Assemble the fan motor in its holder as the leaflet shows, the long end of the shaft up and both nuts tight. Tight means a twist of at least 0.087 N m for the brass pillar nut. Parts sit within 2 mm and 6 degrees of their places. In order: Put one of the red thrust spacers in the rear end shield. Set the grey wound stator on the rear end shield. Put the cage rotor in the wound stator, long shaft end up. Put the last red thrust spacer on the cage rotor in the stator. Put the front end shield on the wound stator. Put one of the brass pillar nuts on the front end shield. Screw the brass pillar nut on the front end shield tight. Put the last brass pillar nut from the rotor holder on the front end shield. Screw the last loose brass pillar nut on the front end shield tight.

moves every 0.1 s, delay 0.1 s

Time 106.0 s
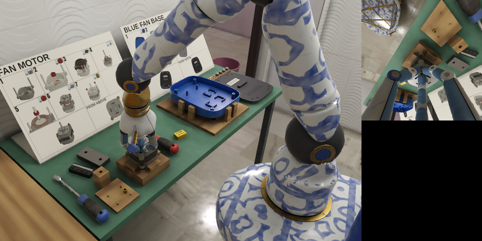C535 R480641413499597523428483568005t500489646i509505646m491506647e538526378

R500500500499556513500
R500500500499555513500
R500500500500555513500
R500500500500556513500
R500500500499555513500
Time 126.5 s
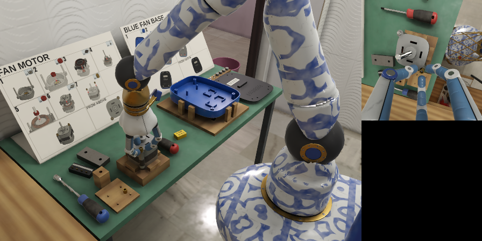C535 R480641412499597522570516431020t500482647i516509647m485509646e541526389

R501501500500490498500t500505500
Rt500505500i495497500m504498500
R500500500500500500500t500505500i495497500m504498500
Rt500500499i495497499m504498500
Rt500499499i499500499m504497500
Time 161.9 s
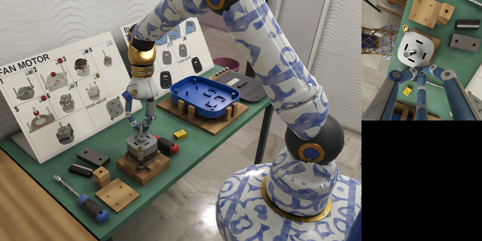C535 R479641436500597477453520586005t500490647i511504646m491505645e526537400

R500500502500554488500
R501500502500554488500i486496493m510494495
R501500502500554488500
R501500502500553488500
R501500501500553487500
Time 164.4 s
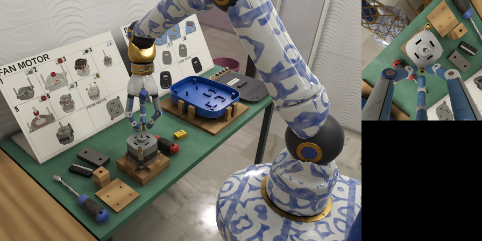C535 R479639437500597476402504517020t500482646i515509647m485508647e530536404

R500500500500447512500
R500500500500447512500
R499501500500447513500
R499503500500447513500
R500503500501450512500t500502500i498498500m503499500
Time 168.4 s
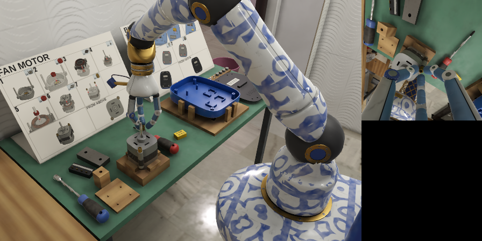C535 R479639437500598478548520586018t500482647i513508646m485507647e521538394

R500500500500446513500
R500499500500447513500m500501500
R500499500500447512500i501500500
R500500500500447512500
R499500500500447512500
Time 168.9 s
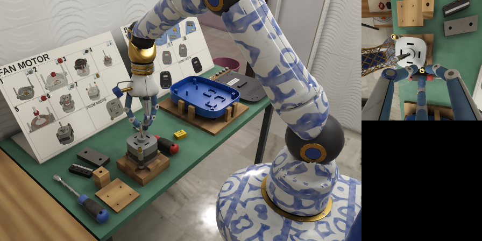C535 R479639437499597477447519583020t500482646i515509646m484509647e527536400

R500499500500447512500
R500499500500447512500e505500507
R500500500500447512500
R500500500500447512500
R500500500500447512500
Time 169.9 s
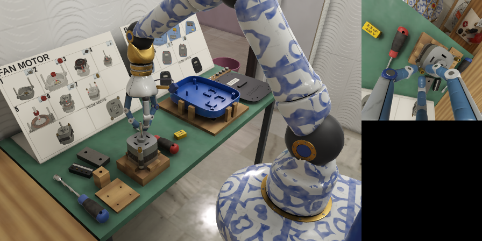C535 R479640437501597477451480415020t500482646i515508646m485509647e534536411

Rt500504500m505497500
R500500500500499501500t500504500i496498500m505497500
R500500500500500500500t500504500i496498500m505497500
Rt500504500i496498500m505497500
Rt500504500i500500499m501500499
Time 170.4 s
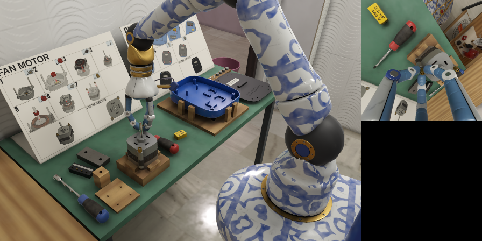C535 R479641437501597477459479411008t500489646i511506647m490506648e534536411

R501500500500504499500t500501500i498499499m503499498
R501500500500523495500t500503498i493496496m508495495
R500500500500544490500t500507496i487493494m514492493
R500500500500553488500t500510494i484492491m517489490
R501500500500554487500m515490491
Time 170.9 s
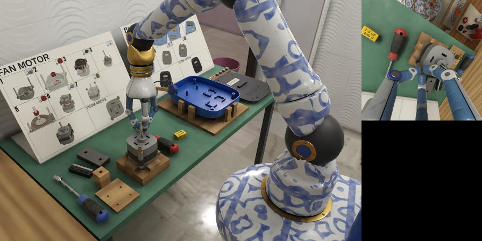C535 R479641437500597477416487447006t500490646i511505647m492506647e532536409

R501500500499554487500e490500488
R501500500499555488500
R501500501500555487500i484494491
R501500501500554487500
R500500500500554487500
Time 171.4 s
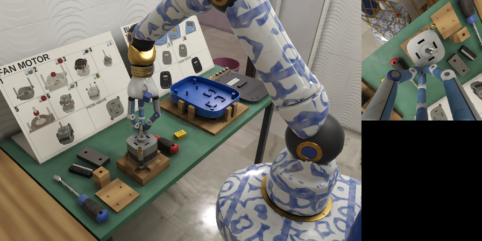C535 R479641437500597477412511546005t500490646i511504647m493505647e528536403

R501500500499554488500
R500500500499554488500i483495491m512490492
R500500500500554487500
R500500500500554487500
R501500500500555487500i484497492m512491492
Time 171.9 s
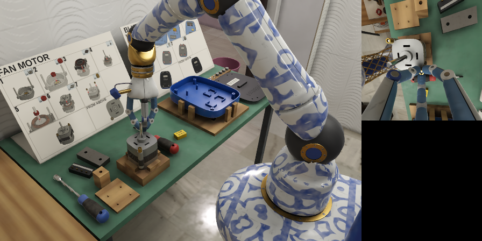C535 R479641437499597477499523597005t500488646i510504646m492504647e523538397

R501500500500555488500e489505487
R500500501500554488500
R500499501500554487500i487496493
R501499501500554487500
R501500500500554488500t500512493i489494494m515493491
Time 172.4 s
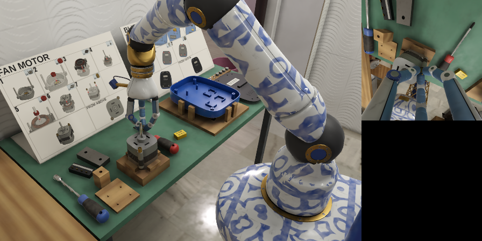C535 R479641437500598478587511548005t500488646i508505645m490503647e517541391

R501500501500555488500
R500499501500555487500
R500499501500551488500t500509496i492495496m512494493e487512489
R501499501500531493500t500503499i497498499m504498498
R501498501500507498500t500499501i500500499m500499500
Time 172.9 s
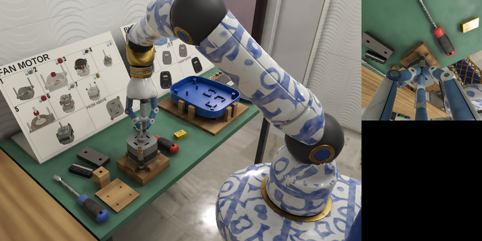C535 R479641437500598478592491461006t500489646i508506646m489504648e512545385

R501497501500478505500t500498500i501500499m499500499
R501496500500455510500t500498500i502501499m499500499
R501496500500445512500t500497500i503501500m499501499
R500497500500444513500t500495499i505502500m496503499
R500499500500444513500t500495500i505502501m496504500
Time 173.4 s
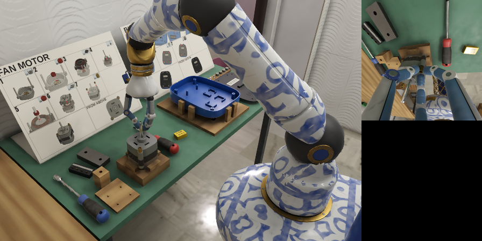C535 R479639437500598478593508536013t500484647i511507645m487505647e518541390

R500500500500445513500t500498500m497504500
R500500501500445513500m499502500
R500499500500445513500e508496509
R500499500500444513500
R500500500500444512500
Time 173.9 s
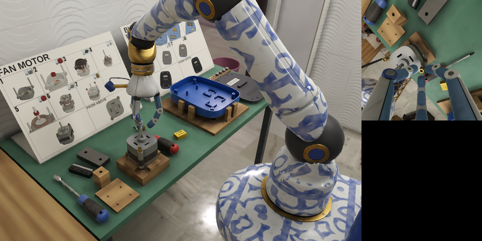C535 R479640437499597478511522597019t500482647i514508646m484508647e523538396

R500500501500444513500
R500500500500445513500
R500500500500445513500
R500499500500445513500
R500499500500445512500
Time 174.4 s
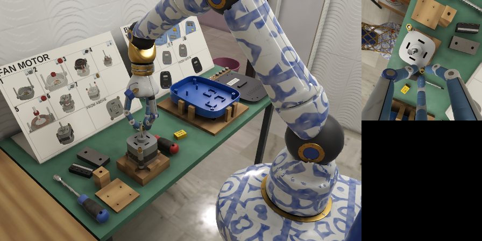C535 R479640437499597476416512553019t500482647i514508646m484508647e528536402

R500500500500445512500
R499500500500444513500
R499499500500445513500
R500499500501445513500e505499507
R500500500501445513500
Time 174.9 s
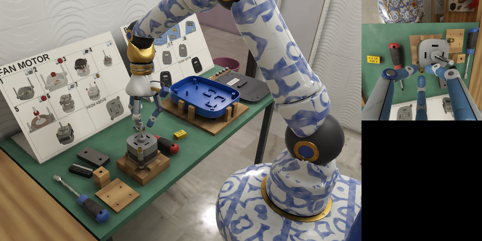C535 R479639437500597477413489453019t500482646i515508646m484508647e532536407

R500501499500445513500
R501502500500444513500
R500502500500445513500
R500503500500449512500t500503500i499499500m503499499
R500503500501468507500t500505500i497498500m505498499
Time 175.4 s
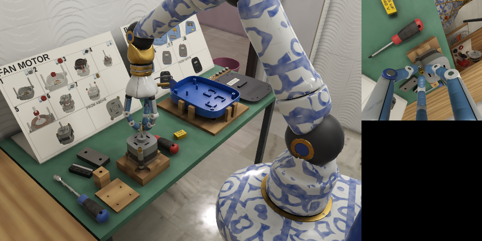C535 R479641437501597477500477403019t500483647i514508646m484508647e536536413

Rt500505500m505498500
R500500500500499501500t500505500i496498500m504498500
Rt500505500i496498500m504498500
R501500500500500500500t500505500i496498500m502499500
Rt500503500i501500500m500500499
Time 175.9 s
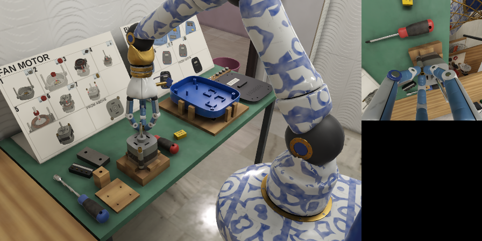C535 R479641437501597477510477403008t500490647i510506647m489507647e536536414

R500500500500504499500t500504497i495497497m507496496
R500500500499524494500t500507495i490494494m512493493
R500500499499545490500t500510494i486492492m516491491
R500500500500554488500m514491492
R501500500500555487500i486494492
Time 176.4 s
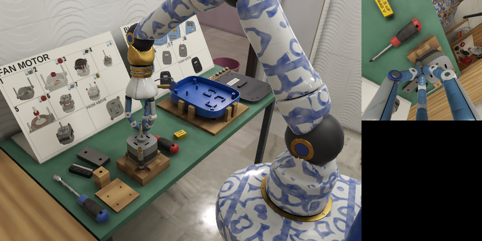C535 R479641437500597477454479414005t500491646i510505646m491506646e534536411

R501500500499555487500m512491493e490500488
R500500500499555487500
R500500500500555487500
R500500501500555487500
R500500501500556487500
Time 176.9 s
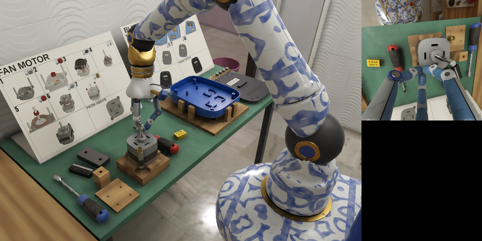C535 R479641437500597477400499499005t500490646i511504646m492506646e529536405

R500500501499556487500i484496491m510491493
R501500500499556487500
R501500500500555487500
R501500501500555487500t500511494m508492495
R500500501500556487500
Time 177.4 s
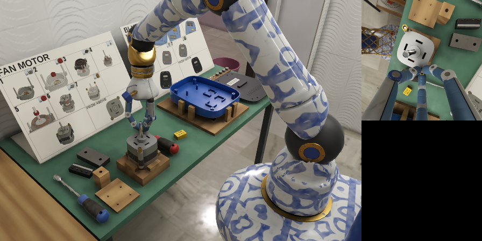C535 R479641437499597477454520586005t500490647i511504646m492505645e525537399

R500500501500555487500e490504486
R501499501500556487500i486497493
R501499501500556487500
R501500501500555488500
R501500501500555488500
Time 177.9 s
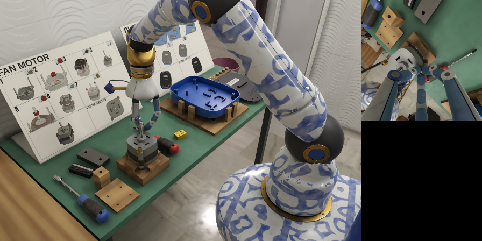C535 R479641437500598478557518580005t500489647i509505645m490504646e520540393

R501500501500555487500i488496494m511494493
R501500501500556487500e487510487
R501500500500555487500t500513493i490495495m512494493
R501500500499556487500
R501500501499551488500t500509495i493496496m510495494
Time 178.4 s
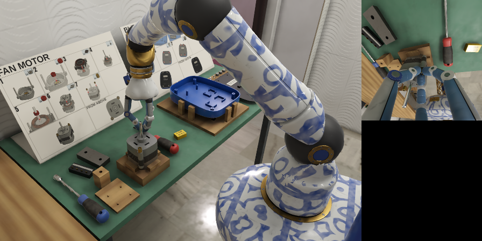C535 R479641437500597478599497487005t500490646i508505645m489505647e513544387

R501499500500532492500t500503498i497499498m503498498
R501498500500507498500t500499501i500500499m500499500
R501497500500478505500t500498501i501500500m499500500
R501496500500455510500t500498500i501501500m498500500
R501496500500446512500t500498499i502501500m498501499
